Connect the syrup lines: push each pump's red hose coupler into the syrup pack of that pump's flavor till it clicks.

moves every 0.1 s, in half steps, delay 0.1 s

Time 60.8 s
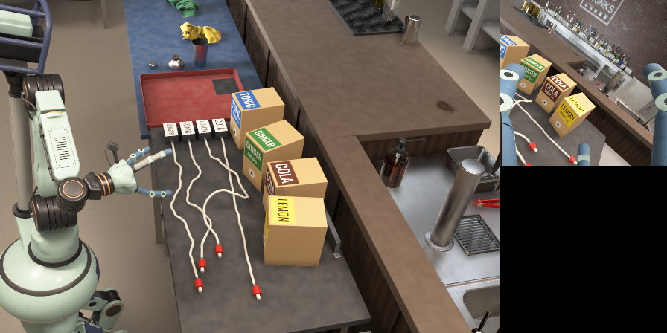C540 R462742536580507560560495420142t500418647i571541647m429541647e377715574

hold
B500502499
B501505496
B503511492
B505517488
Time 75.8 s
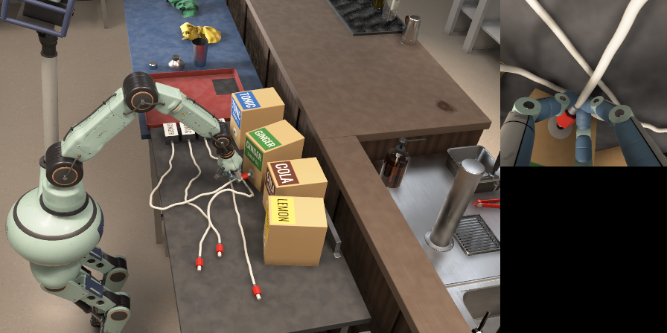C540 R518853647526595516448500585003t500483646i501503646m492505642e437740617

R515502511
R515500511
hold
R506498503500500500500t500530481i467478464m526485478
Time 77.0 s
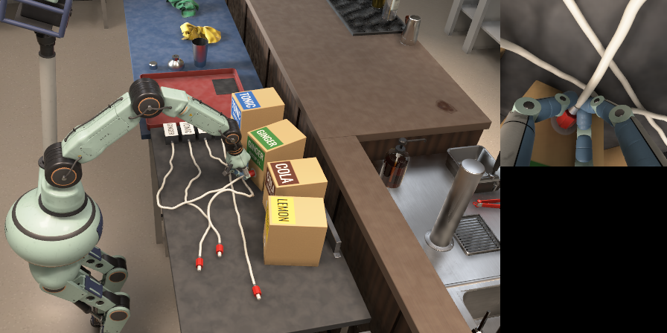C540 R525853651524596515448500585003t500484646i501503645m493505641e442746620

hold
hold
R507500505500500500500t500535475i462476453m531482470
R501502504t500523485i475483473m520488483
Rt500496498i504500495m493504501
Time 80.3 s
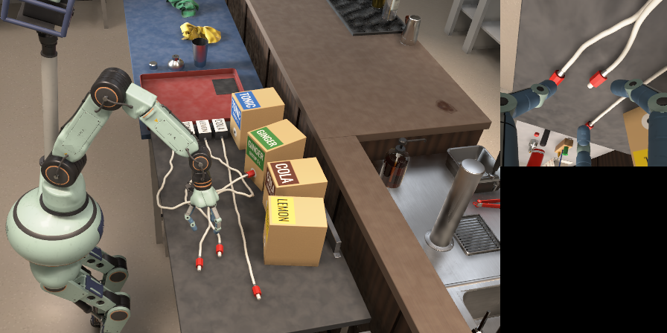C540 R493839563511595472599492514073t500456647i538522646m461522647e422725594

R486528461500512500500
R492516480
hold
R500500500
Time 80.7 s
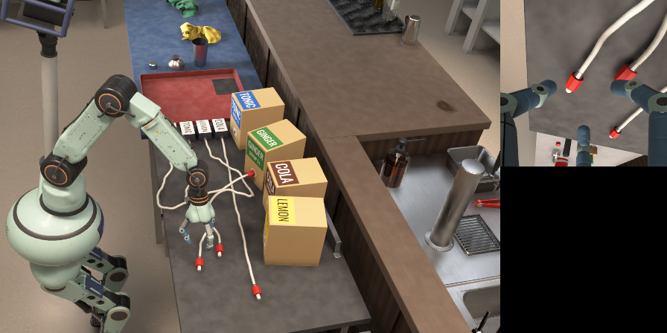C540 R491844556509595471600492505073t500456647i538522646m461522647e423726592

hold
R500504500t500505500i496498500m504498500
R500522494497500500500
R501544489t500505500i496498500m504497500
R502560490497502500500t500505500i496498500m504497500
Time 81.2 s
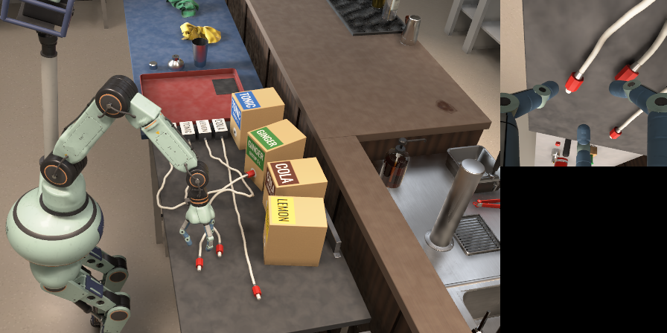C540 R491846556509595470600492505067t500459647i536521646m464521647e425727591

R500564492t500505500i496498500m504497500
R499556496t500505500i496498500m505498500
R499542499t500505500i496497500m505498500
R500522500t500505500i496497500m505498500
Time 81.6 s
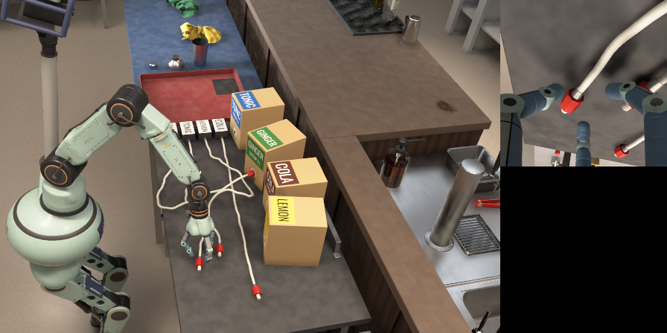C540 R491860554509595469600492504054t500466647i531518647m469518647e434734589

Rt500505500i496498500m504497500
Rt500505500i497498501m504497500
Rt500505500i498498501m504497500
R499502499t500505500i498498501m504498500
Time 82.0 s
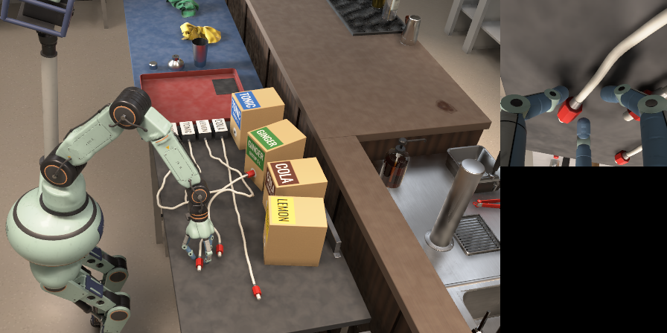C540 R491862554509595469600492504042t500473647i525516646m474515647e434735589

Rt500505500i497497501m505498500
Rt500505500m505498500
Rt500505500i497497501m504497500
Rt500505500i497497500m504497500
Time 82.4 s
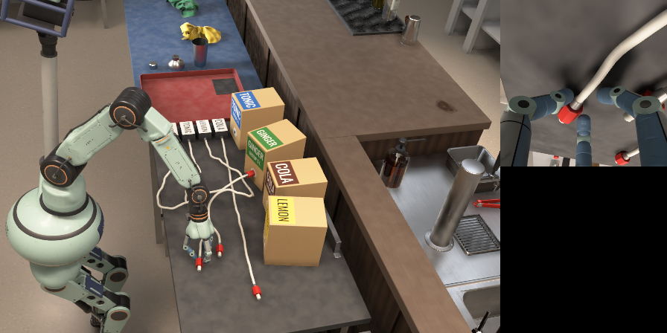C540 R491862554509595469600492504030t500479647i521513646m479512647e434735589

Rt500501500i497497500m500499500
Ri496497500
hold
Ri496498500
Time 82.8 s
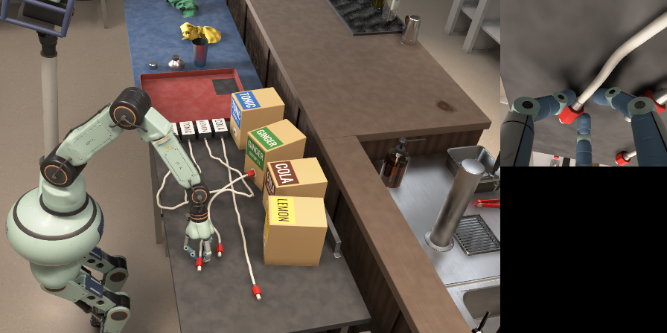C540 R491862554509595469600492504026t500480647i517510647m480512647e434735589

Ri496498500
Ri496497500
Ri496497500
Ri496497500
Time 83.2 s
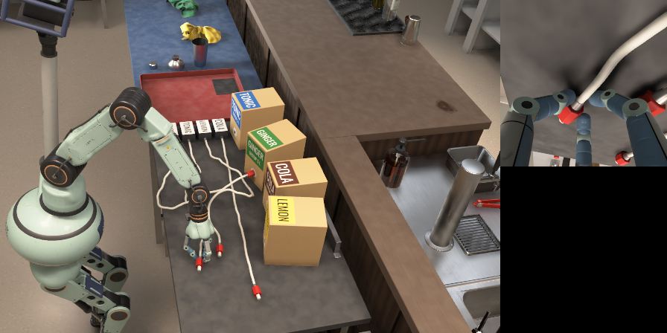C540 R491862554509595469600492504023t500480647i512507647m480512647e434735589

Ri495498500
Ri495497500
Ri495497500
Ri494497499
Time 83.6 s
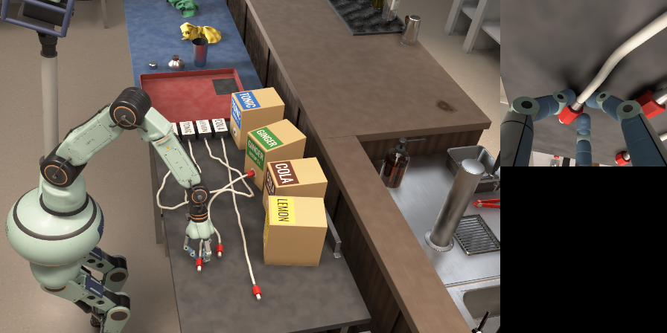C540 R491862554509595469600492504020t500480647i508505648m480512647e434735589

Ri494496499
Ri494496499
Rt500509496i490493493m510494495
Rt500521490i476486480m525486486
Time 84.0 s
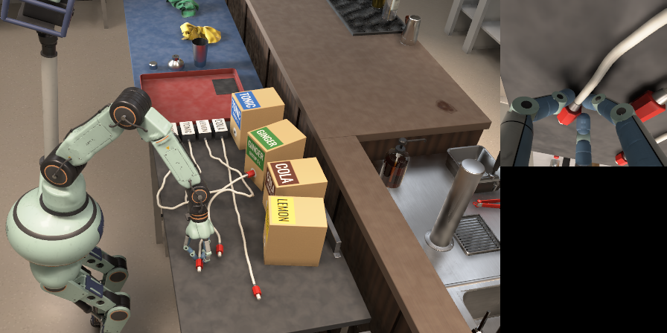C540 R491862554509595469600492504017t500479647i505503648m480512647e434735589

Rt500527485i471483472m530483480
Rt500528484i471481470m525485481
Rm522487483
hold
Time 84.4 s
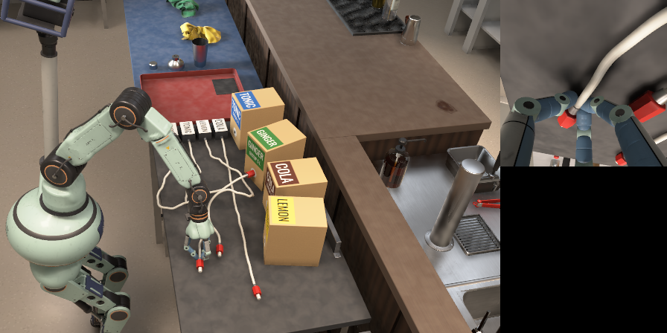C540 R491862554509595469600492504003t500484646i501503646m492505641e434735589

Ri470480469
Rt500527484
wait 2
R499482501
R500460503
R499438511500496500500
R499426523499492501500
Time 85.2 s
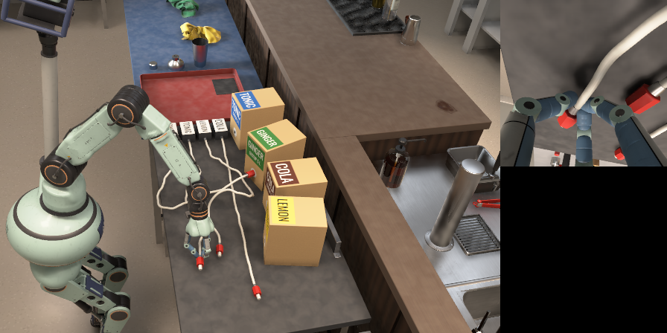C540 R491856554509595469600492504003t500484646i501503646m492505641e429730590

R496420544499484501500t500528482i469479467m523486481
R497426562499474501500t500531479i466478461m527484477
R496444582499470501500t500534476i463476455m530482472
R494464597500466503500t500536474i462476452m531481470
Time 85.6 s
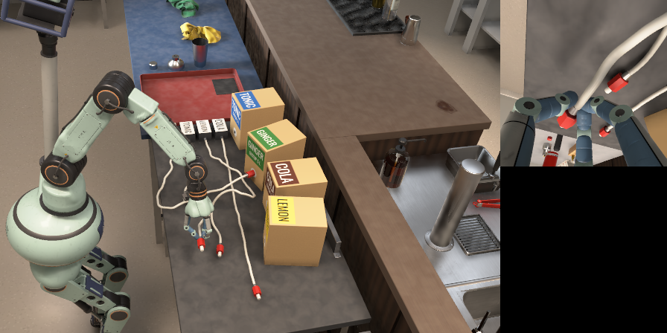C540 R491841563512594469598492517003t500484646i501503646m492505641e420724595

R494480603500464503500m531482469
R495486605501464501500
R495490602501464501500
R494494600500462503500
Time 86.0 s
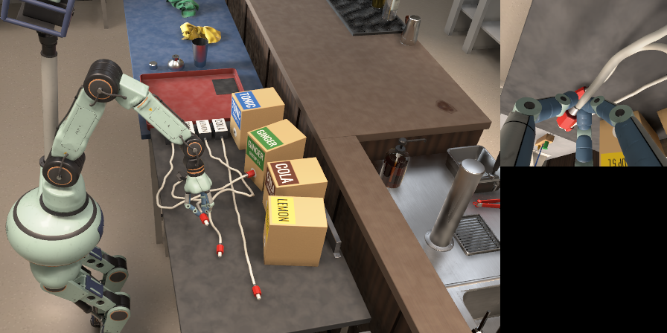C540 R490835588520594473589494545003t500484646i501503646m493505641e411719603

R494496597500462503500
R494496597501462501500
R494498592501464501500
R494500592501464501500
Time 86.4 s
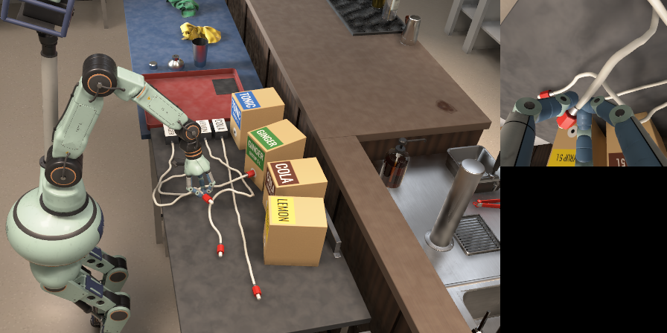C540 R488834610526594479573496568003t500484646i501503646m493505641e408718608

R494500592501464501500
R494502592500462503500
R494502592499462501500
R494502592500464500500
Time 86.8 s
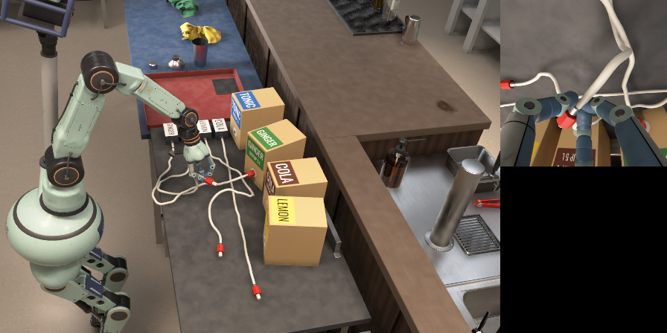C540 R487834630529594485551498586003t500484646i501503646m493505641e408719612

R494504592501464501500
R497504595500462503500
R497506595500462503500
R497506598501462501500
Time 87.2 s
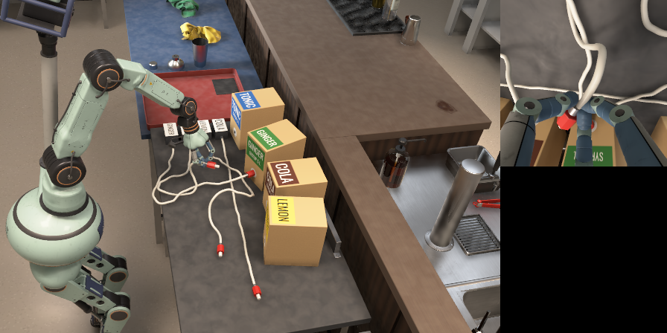C540 R486834651532595493525499597003t500484646i501503646m493506641e411721619

R497508600501464501500
R495510602501464501500
R496512603501464501500
R496514606500466500500
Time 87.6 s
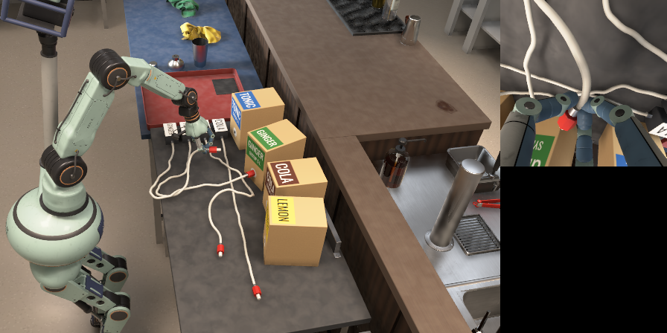C540 R485836674531595501497500600003t500484646i501503646m493506641e414726627

R498520605500468500500
R499528600501472501500
R504540596501480501500
R510552588501490501500
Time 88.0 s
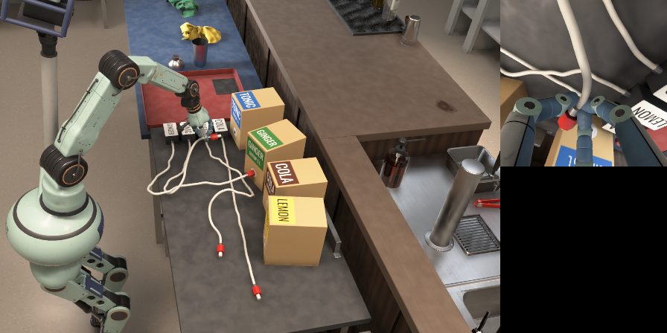C540 R485840694530595507476501597003t500484646i501503646m493506641e418732636

R522552578
R532546562501498499500
R535532541
R533520524
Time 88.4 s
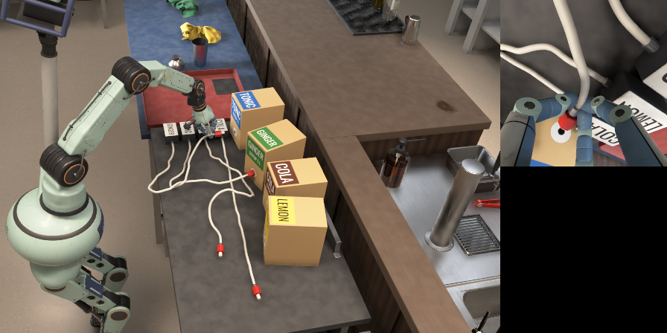C540 R490852712529595508470501595003t500484646i501503646m493506641e426748650

R519510512
R506502503
hold
hold
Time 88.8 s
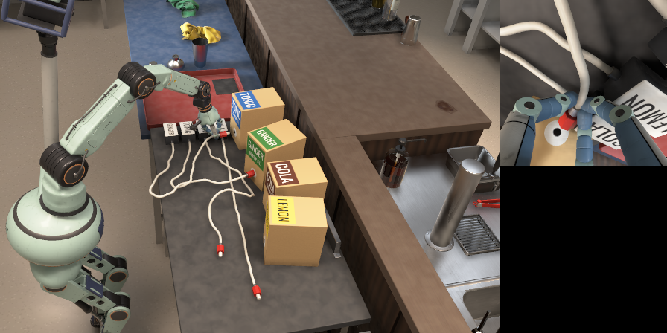C540 R494854714529595509470500595003t500484646i501503646m493506641e427751651

R508496503499506501500
R515494505500508503500
R517494506500506503500
R519496507
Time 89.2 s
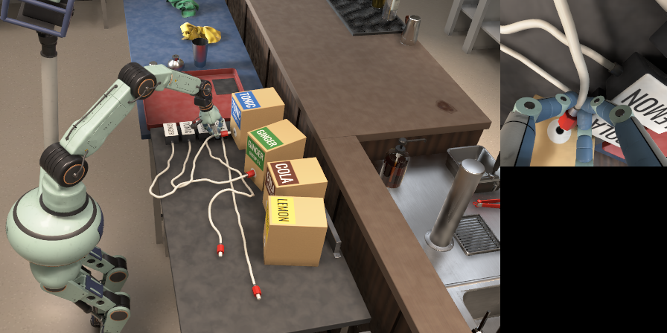C540 R496853715528596508473500596003t500484646i501503646m493506641e428753652

R518502508500504500500
R518506508
R518502508
R517500506
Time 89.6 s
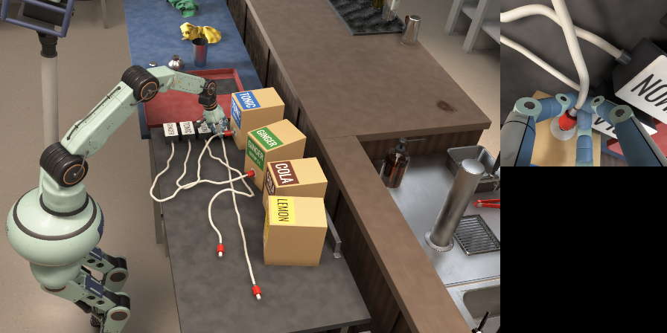C540 R499853716528596507475500597003t500484646i501503646m493506641e430756653

R511500503
hold
hold
hold
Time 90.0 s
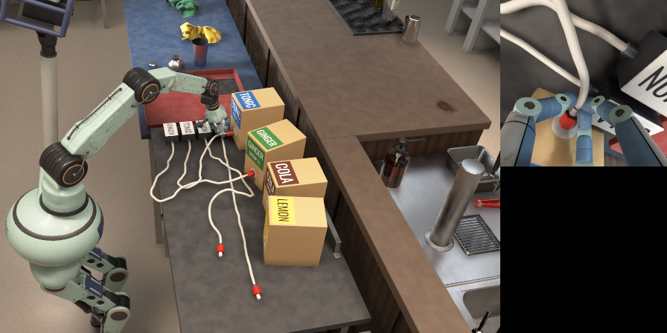C540 R501853717528596507475500597003t500484646i501503646m493505641e431758654

R540500518
R568500527
R545500516
R517500506
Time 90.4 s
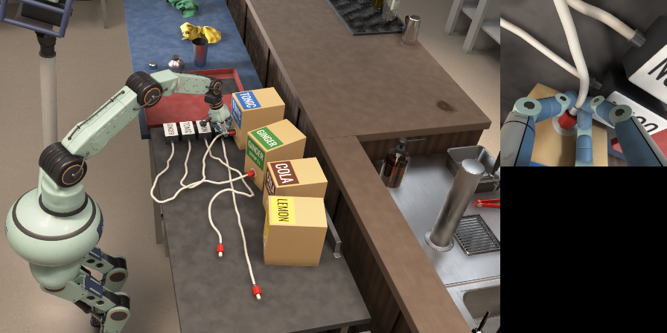C540 R506853719527596506475501597002t500484646i501503646m493505641e434765656

R501500501
hold
hold
R503502503t500535474i463476453m530482470
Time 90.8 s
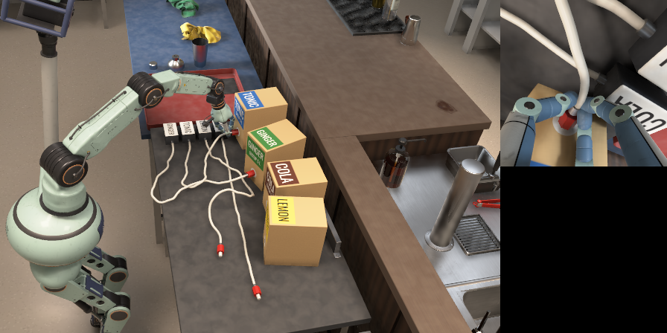C540 R507853719527596507475500597002t500484646i501503646m493505641e433763655

R503504503500500500500t500523485i475483473m519488484
Rt500495498i504500495m492503501
Rt500475501i534517501m472515505
Rt500471501i540521501m469517506
R499500499t500477501i543524502m470515505
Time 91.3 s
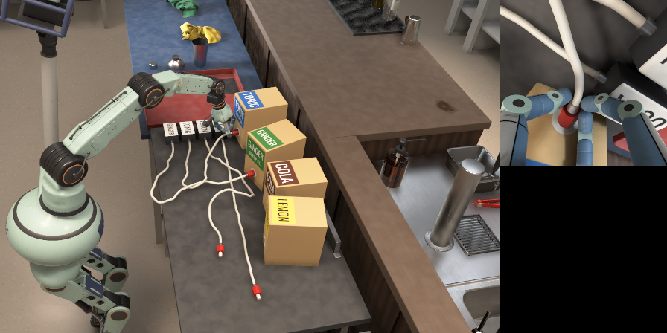C540 R507853718527596507475500597036t500463646i513505641m478516645e433763655

R494486497t500492500i541525502m478509501
R493468493t500500501i537525501m481506500
R493450471500506500500t500502500i530522499m483505499
R494436446500510500500i519521499m485503500
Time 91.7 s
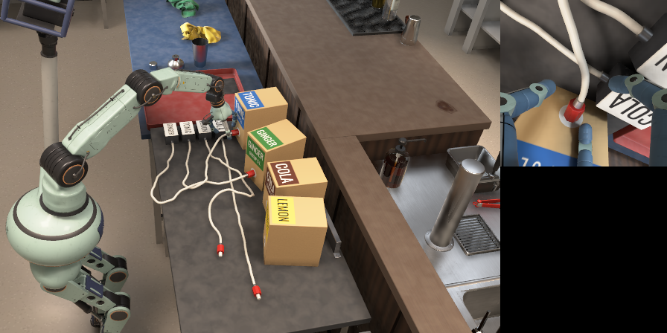C540 R505846715528596507475500597083t500456647i552527644m461524646e431756652

R498442415500516500500i496502502
R502456395501522499500i483491504m502498501
R507468386501526499500i482488503m508497500
R507478386500526500500i488492501m509497500
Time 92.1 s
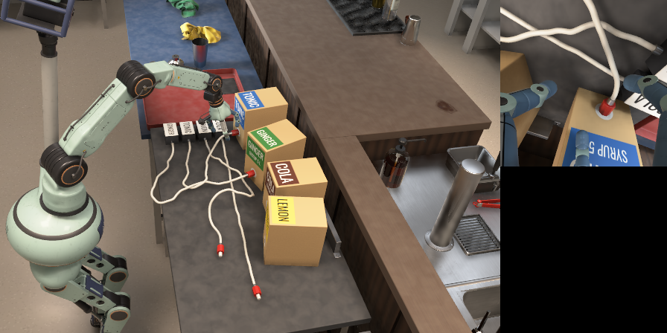C540 R506836693529595504490499599081t500456646i545526646m456524647e428741639

R511484384500528500500i494496500m506498500
R514486385501528499500
R516490383500528497500
R516492383499530499500
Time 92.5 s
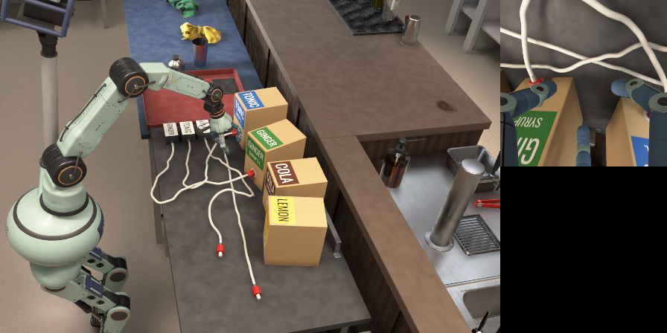C540 R509833667531595499511498599073t500456646i539522646m461522647e425733627

R518494386500532500500
R520494385501532499500
R520496382500532497500
R518496383500534497500
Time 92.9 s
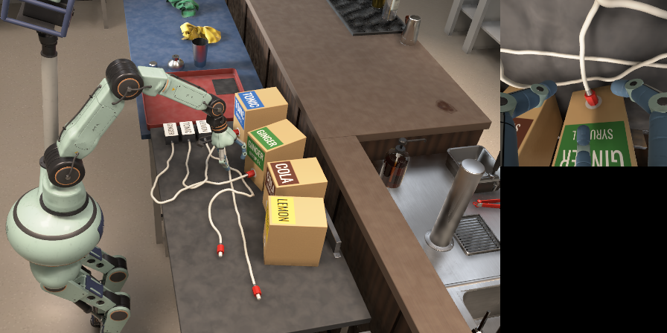C540 R513832642531595493534496594073t500456646i539522646m461522647e424729617

R520498385500534497500
R521500384500534497500
R523498385501532499500
R521498386501532499500
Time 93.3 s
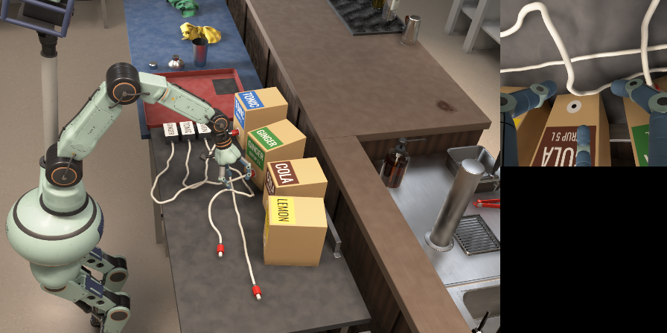C540 R518831616530595486557494582073t500456646i539522646m461522647e425728609

R523502385500534497500
R524504384500534497500
R524506386500532497500
R525506385500530497500
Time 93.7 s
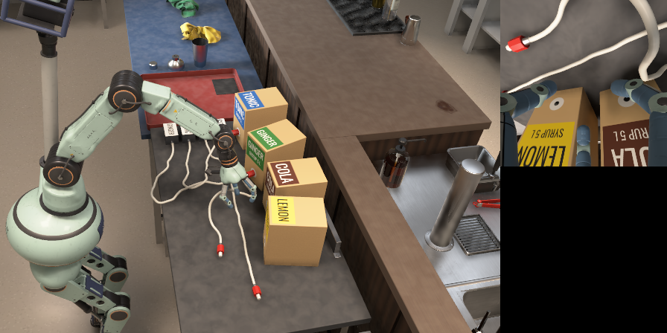C540 R523832590527594481575492565073t500456646i539522646m461522647e430731602

R525510385500530497500
R527512387500530497500
R528516385500528497500
R528518388500526497500
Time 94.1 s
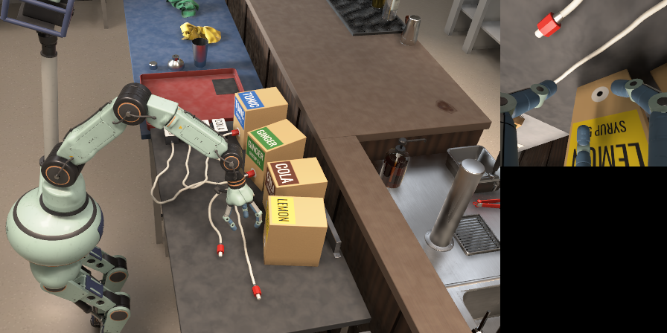C540 R528835564524594476588490547073t500456646i539522646m461522647e437737592

R529522390500526497500
R532526390500524500500
R532528401499520499500
R527528416500516497500
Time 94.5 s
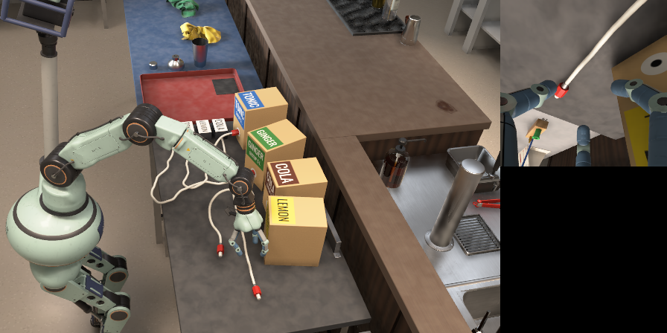C540 R535840541519594473595489530073t500456646i539522646m461522647e445749582

R522524435
R515520454499502499500
R508512476
hold
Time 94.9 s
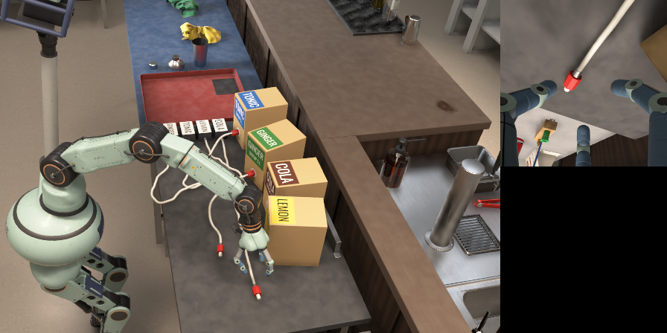C540 R538844530519594472596489526073t500456646i539522646m461522647e449757576

hold
hold
R500520497t500505500i496498500m504498500
R500544492497500500500
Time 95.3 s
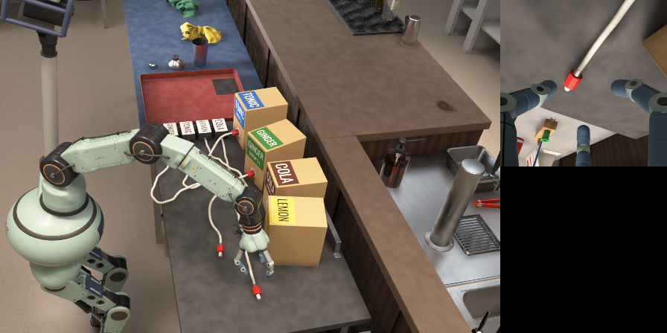C540 R538846530519594472596488526071t500457646i538522646m462522647e450757575

R499560490496500498500t500505500i496498500m504498500
R500564494496502498500t500505500i496498500m504498500
R500554497t500505500i496498500m504498500
R499540499t500505500i496498500m504498500
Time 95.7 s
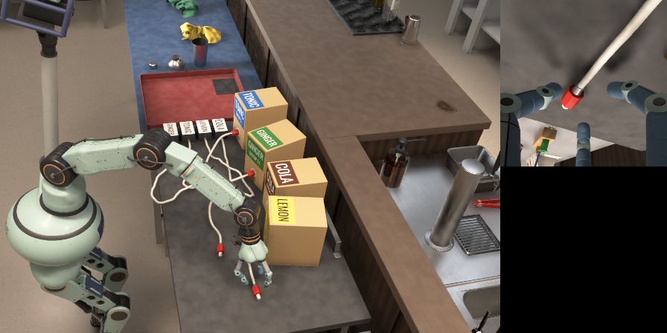C540 R538859528520593469596488526059t500464646i533519646m467519647e452763575

R499520499t500505500i496498500m504497500
R500506500t500504500i496498500m504497500
Rt500504500i497498501m504497500
R500502500t500504500i497497500m505498500
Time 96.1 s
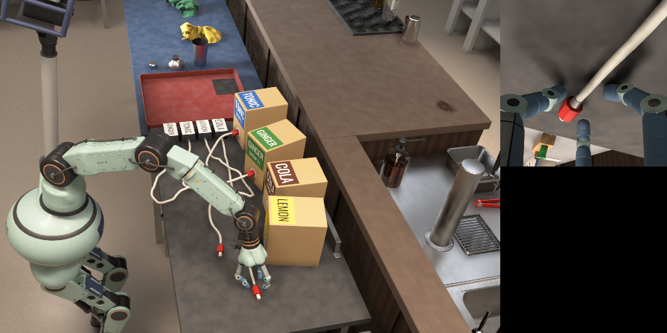C540 R538861528520593469596488526048t500470646i528517646m472516647e453764574

Rt500504500i497497500m505498500
Rt500504500i497497500m505498500
Rt500504500i497498500m504497500
Rt500504500i497498500m504497500
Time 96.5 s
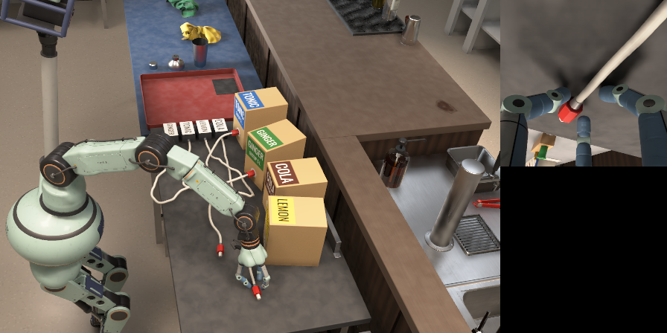C540 R538861528520593469596488526037t500475646i524514646m477513647e453764574

Rt500504500i497498500m504497500
Rt500504500i497498500m505498500
Rt500504500i497498500m505498500
Rt500504501i497498501m505497500
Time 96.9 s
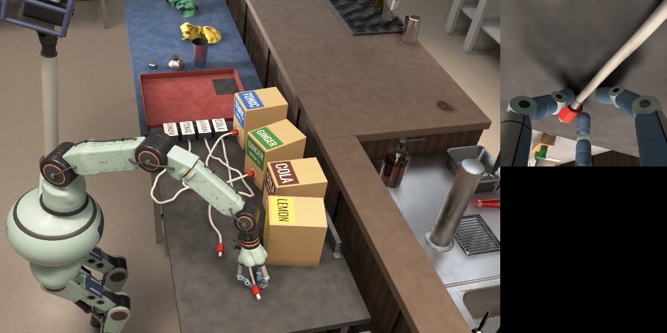C540 R538861528520593469596488526028t500480646i521512646m482511647e453764574

Rt500499500i497498500m500499499
Ri496498500
Ri496497500
Ri496498500
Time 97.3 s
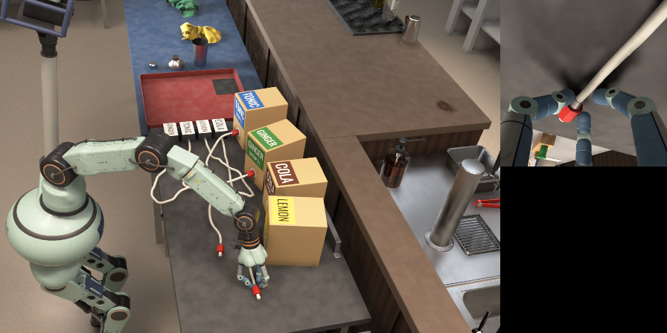C540 R538861528520593469596488526025t500479647i517510647m482511646e453764574

Ri496498500
Ri496498500m499500500
Ri496497500
Ri496497500
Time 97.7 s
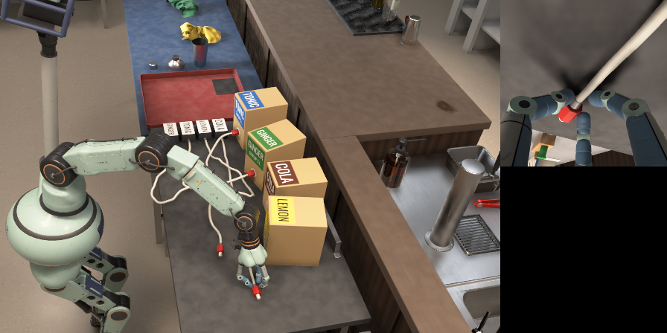C540 R538861528520593469596488526022t500479647i513508647m481511646e453764574

Ri495497500
Ri495498500
Ri495497500
Ri495497499
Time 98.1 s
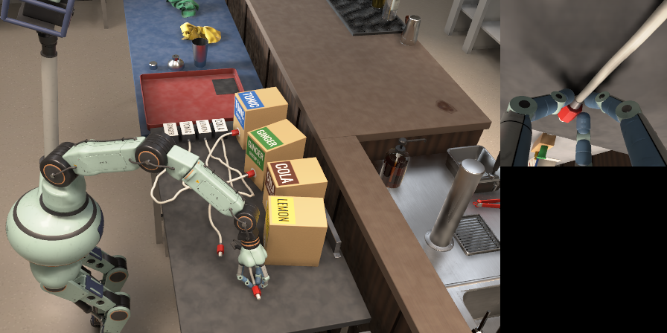C540 R538861528520593469596488526019t500479647i507504647m481511646e453764574

Ri495497499
Ri494497499
Ri498499499
Rt500513495i485491489m514492493
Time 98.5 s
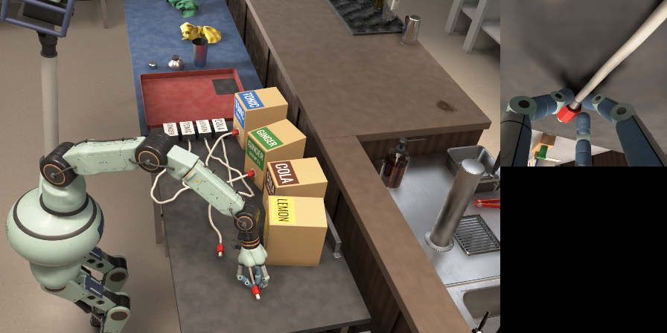C540 R538861528520593469596488526017t500478647i505503648m481511646e453764574

Rt500520490i477486480m523487486
Rt500519491i478486482m520489488
Rt500521489i475483478m517490489
Rt500523488i473482475m518490488
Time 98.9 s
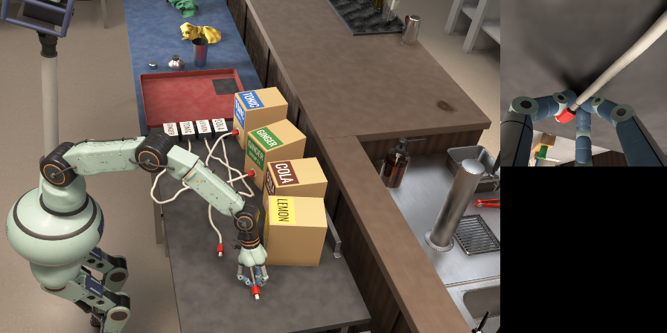C540 R538861528520593469596488526005t500482646i502504646m492505641e453764574

Rt500526485i470480470m521488484
Rt500529482i466478464m525486479
R499498499t500534477i462476455m529483472
R499482499t500535475i461475452m530482470
